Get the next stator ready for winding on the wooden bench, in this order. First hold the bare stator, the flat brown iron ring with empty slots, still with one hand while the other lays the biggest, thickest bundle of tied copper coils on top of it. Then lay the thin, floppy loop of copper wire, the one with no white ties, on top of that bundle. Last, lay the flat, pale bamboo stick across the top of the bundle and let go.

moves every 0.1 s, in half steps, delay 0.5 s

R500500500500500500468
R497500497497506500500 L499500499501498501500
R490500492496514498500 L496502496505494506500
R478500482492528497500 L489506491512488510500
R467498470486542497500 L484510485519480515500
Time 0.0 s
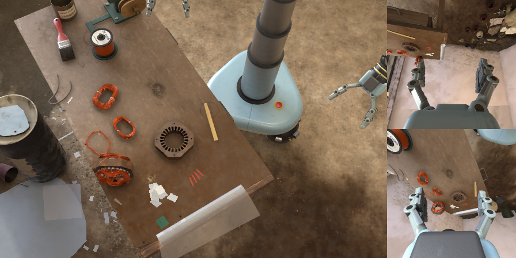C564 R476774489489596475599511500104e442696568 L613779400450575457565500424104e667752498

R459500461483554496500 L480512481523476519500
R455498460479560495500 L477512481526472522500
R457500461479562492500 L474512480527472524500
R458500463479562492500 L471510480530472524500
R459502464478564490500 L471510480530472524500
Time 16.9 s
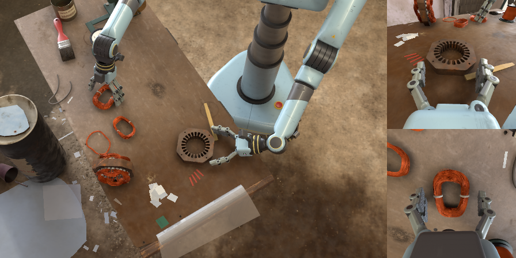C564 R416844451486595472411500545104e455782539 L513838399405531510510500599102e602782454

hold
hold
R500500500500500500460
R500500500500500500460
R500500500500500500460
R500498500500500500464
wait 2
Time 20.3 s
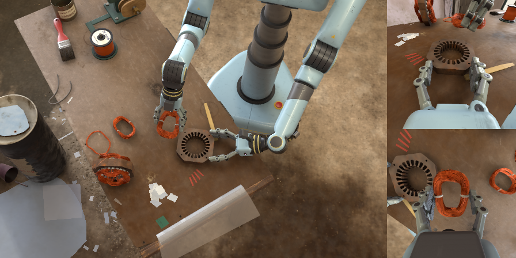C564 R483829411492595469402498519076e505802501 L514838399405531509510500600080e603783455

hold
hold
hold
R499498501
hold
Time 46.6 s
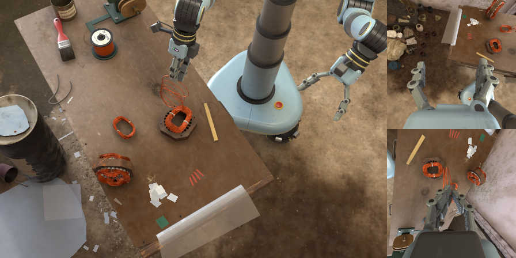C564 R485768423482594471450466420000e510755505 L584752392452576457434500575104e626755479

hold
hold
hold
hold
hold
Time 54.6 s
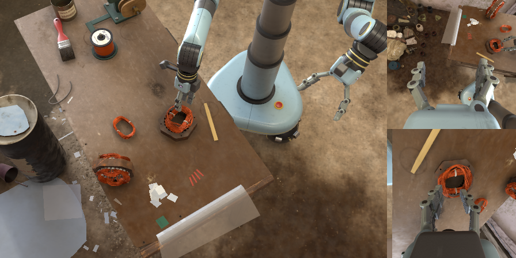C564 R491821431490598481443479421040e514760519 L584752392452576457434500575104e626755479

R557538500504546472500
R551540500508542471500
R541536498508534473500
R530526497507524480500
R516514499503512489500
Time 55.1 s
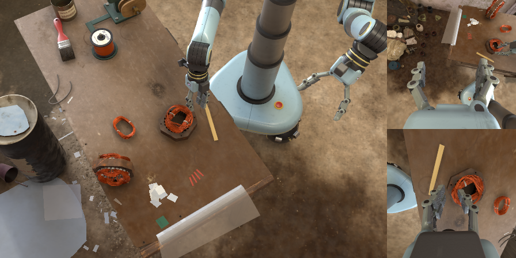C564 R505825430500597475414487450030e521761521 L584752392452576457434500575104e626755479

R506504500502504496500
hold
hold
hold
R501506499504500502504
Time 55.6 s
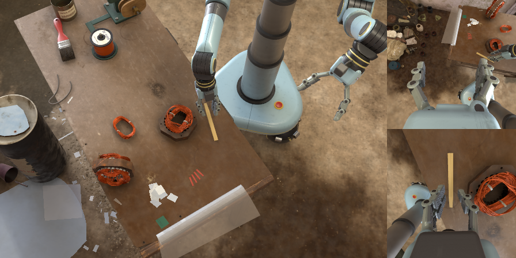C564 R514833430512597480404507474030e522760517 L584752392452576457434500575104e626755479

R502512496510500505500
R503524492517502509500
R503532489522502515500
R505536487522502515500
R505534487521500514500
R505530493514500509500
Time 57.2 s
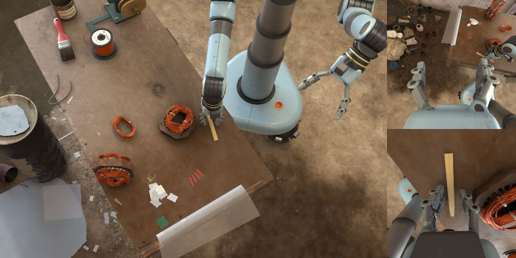C564 R515844427500600501403500476034e522750496 L584752393452576457434500575103e626755479

R499504501497500500490
R496504501497500500474
hold
hold
hold
hold
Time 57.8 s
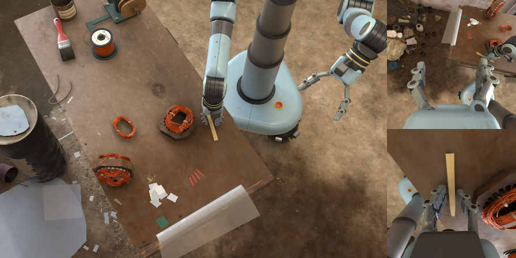C564 R516844427500600500403500476024e523751497 L584752392452576457434500575104e626755479

hold
R496498501
R496488501
R499468501
R501446501
R499434501500496500500
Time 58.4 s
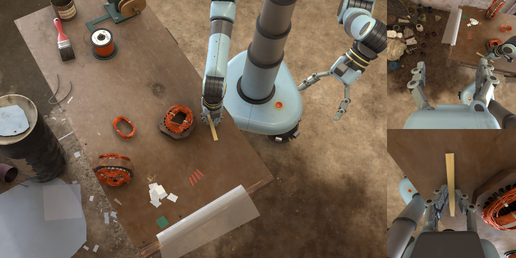C564 R516844427500600500403500476014e523751497 L584752392452576457434500575104e626755479

R496450501500494500500
R496476501
hold
hold
hold
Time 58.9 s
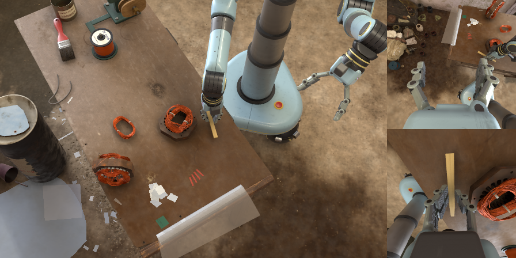C564 R515835427500600499403499475014e525754502 L584752392452576457434500575104e626755479

R494492500497496500500
R489486499494490500500
R476478500490482501500
R467474500489474502500
R458476498490468504500
R453480496494464505500
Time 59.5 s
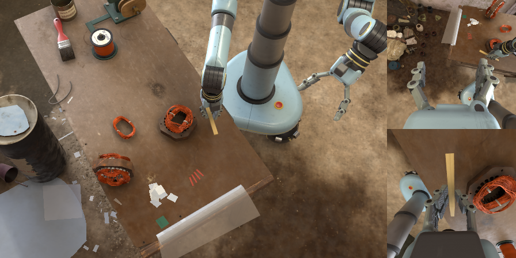C564 R514832427500600499404500473014e525754503 L584752392452576457434500575104e626755479

R449486498497464508500
R449488498498462510500
R449492498498462510500
R451496496499462511500
R451498496499464511500
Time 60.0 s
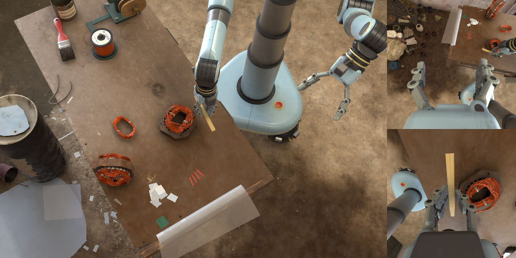C564 R507827426499600491411496455014e521756508 L584752392452576457434500575104e626755479

R453498496501464510500
R460498498501470507500
R472500499500478506500
R483500499
R494500500500496503500
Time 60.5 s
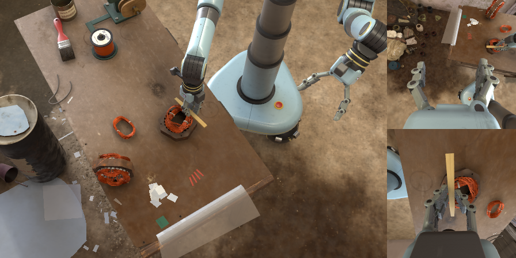C564 R494825426495599489431489428014e514756508 L584752392452576457434500575104e626755479

R500498500
hold
hold
R500504500
R500510500
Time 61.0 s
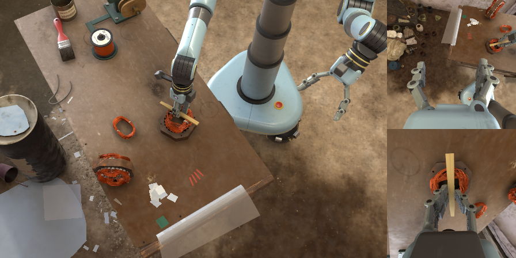C564 R486825425492599488447486416014e510756507 L584752392452576457434500575104e626755479

R500518500
R500522500
R500520500499500499500
R501518501
R500514503
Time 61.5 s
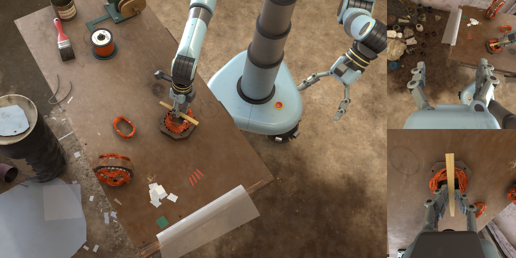C564 R486826425492599489447486416014e510755507 L584752392452576457434500575104e626755479

R500510503
hold
R500500500500500500512
hold
hold
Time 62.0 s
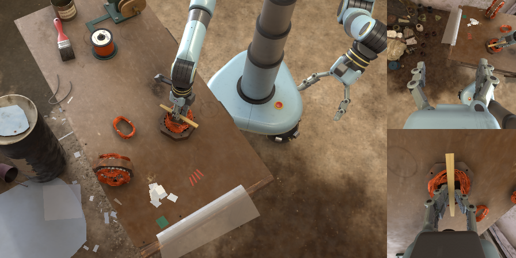C564 R487831425492599488447486416014e509755506 L584752392452576457434500575104e626755479

hold
hold
hold
R500492500
R501484501
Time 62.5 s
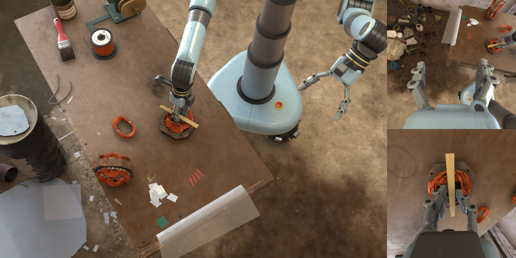C564 R486831425492599488447486416026e509755506 L584752392452576457434500575104e626755479

R503470506
R505458514497500500500
R510448529490498501500
R515444546486498502534
R520442560483498502500
R521444565482500501500
R517454557484500501500
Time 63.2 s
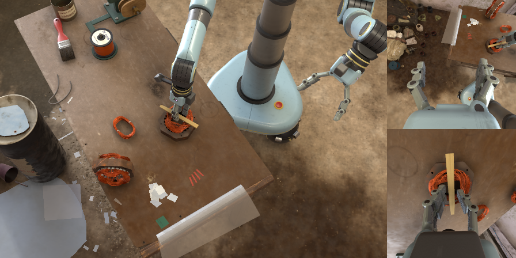C564 R487827426492599488447486416026e510756509 L584752392452576457434500575104e626755479

R512466543487500501500
R507482523
R504494510
hold
hold
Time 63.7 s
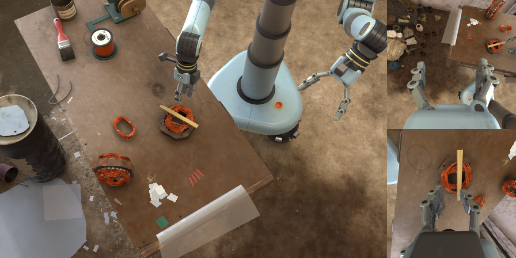C564 R491813438491596475448474419052e514762531 L584752392452576457434500575104e626755479

hold
hold
hold
hold
hold
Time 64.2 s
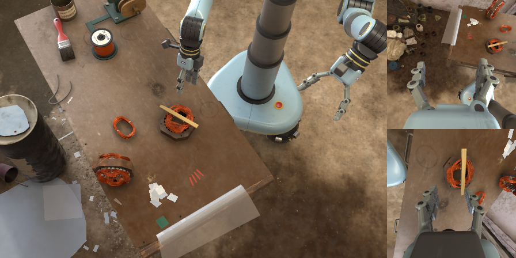C564 R492810442491595471448470420060e515762536 L584752392452576457434500575104e626755479

hold
hold
hold
hold
hold
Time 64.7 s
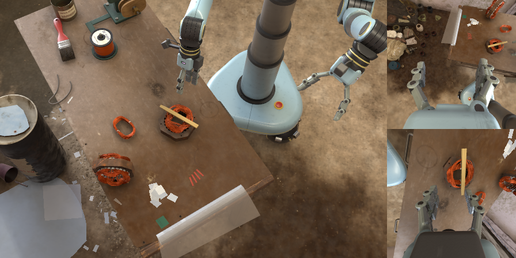C564 R492810442491595471448471420060e515762536 L584752392452576457434500575104e626755479

done
